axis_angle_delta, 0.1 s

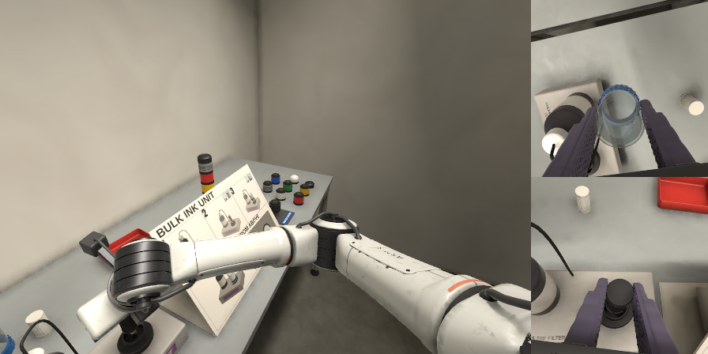R 544 -23 158, 57 18 -80, 30 -95 0, 30. L 581 160 208, 0 0 -100, 93 36 0, 52. Base. Camera 142 -57 593, 70 -56 -44, -63 -78 0

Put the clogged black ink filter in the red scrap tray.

right position: 0.0 0.0 0.4; rotation: 0.52 -0.82 -0.23 0.1; gripper: 0.0
left position: 0.0 0.0 0.0; gripper: 4.2
base: 0.0 0.0 0.0
